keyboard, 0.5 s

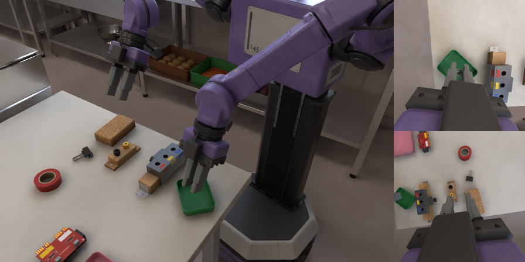R -206 443 718, -33 82 -47, -82 -1 57, 32. L -10 550 504, -26 93 -26, -72 0 70, 17. Camera 608, 0 62 78, 100 0 0

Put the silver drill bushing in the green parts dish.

L> f14 x17
